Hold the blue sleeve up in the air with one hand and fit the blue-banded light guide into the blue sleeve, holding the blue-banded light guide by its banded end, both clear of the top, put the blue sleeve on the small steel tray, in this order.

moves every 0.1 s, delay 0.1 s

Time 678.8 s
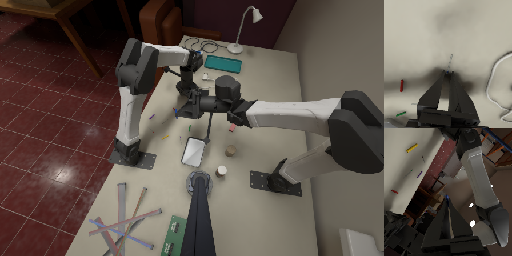C560 R490615331405520522470430435005 L494656392499600505572497569016

L503488496500500497500
L504485495500500496500
L504486494499500496500
L502495494497500498500
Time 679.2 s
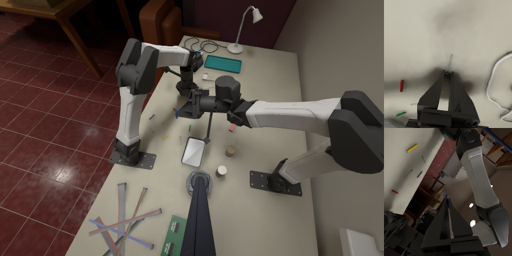C560 R490615331405520522470430435005 L494655392499600505572497569016

L501505493496500500500
L500510494496500501500
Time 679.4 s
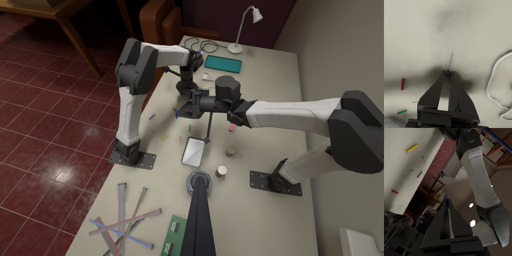C560 R490615331405520522470430435005 L494655391500600504572497569016

L500512495496500501500
L499515495495500502500
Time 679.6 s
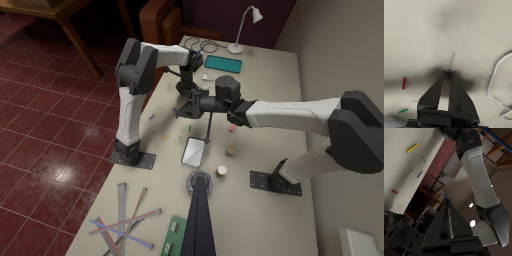C560 R490615331405520522470430435005 L494655391500600503573498569016

L499516495
L499515495
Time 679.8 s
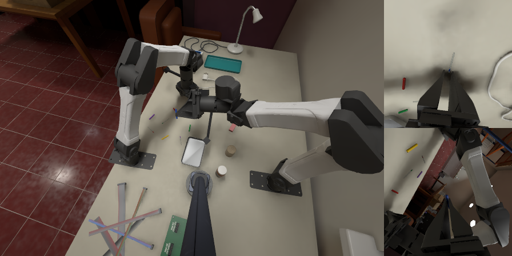C560 R490615331405520522470430435005 L494656390500600502573499569016

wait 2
L499514495496500502492
hold
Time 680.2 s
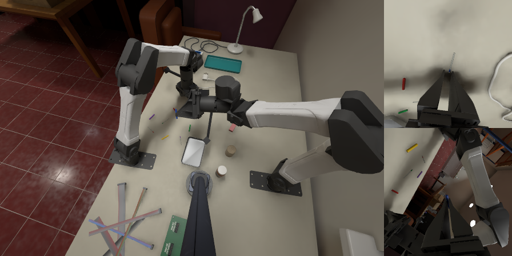C560 R490615331405520522470430435005 L494656390500600502572499569016

hold
hold
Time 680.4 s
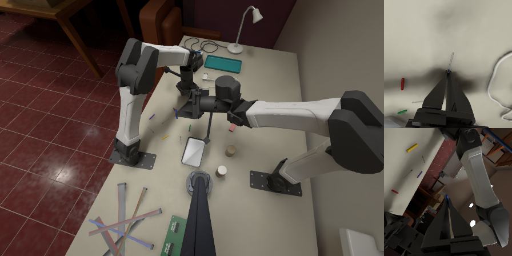C560 R490615331405520522470430435005 L494656391500600503573498569006

L498514494495500502494
hold
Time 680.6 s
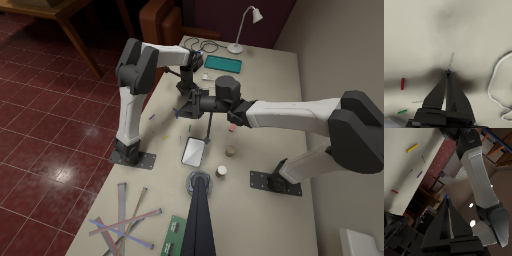C560 R490615331405520522470430435005 L494656391500600503573498569006

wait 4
L499497496497498500500
L499480498499495497500
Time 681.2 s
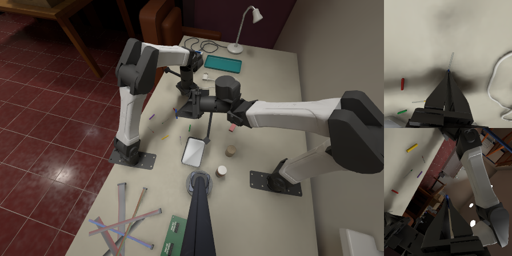C560 R490615331405520522470430435005 L494656391500600503573498569002

L497465496499488493500
L496451494499479488500
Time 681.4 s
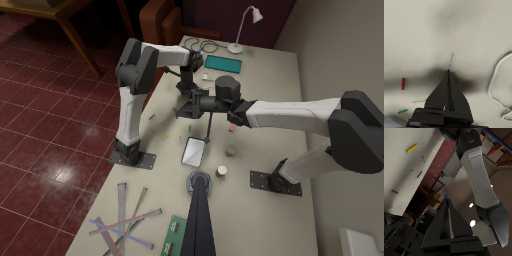C560 R490615331405520522470430435005 L493655390500600501572499570002

L494443491499467480500
L493440488499457473500
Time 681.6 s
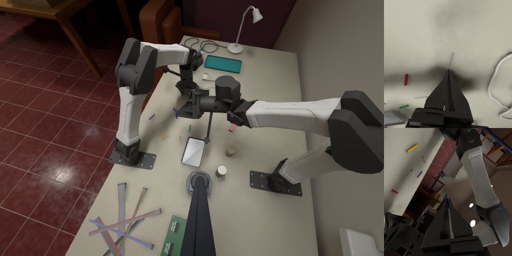C560 R490615331405520522470430435005 L493651389504600500566497575002

L492442485498452470500
L492448480495451468500
